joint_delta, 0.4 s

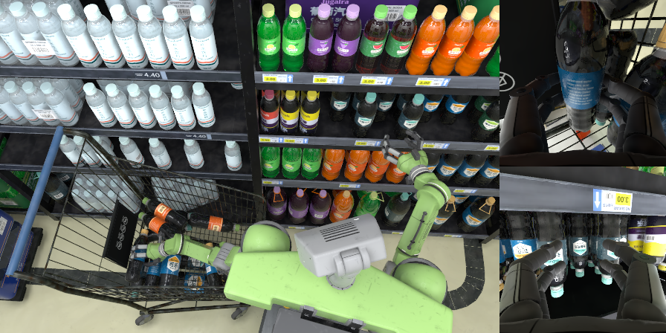R joints 8 -20 73 89 62 -87 -87, 607 -122 1147, 85 47 -26, -48 88 0, 60, tips 19 -38 147, 18 38 146, -18 37 147, -18 -37 146. L joints 78 21 0 40 -63 -32 89, 98 787 604, -28 78 -56, 6 -57 -82, 56, tips 18 34 146, 18 -38 146, -18 -37 146, -18 34 146. Torso joints 640. Base. Camera -251 86 2432, 43 17 -88, 27 -96 -5

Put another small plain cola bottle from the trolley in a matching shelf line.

R500499500501500500500499t500500500i500500500m500500500r500500500 L498477518522522491478485t500466487i500552477m500550477r500450476 B500500500
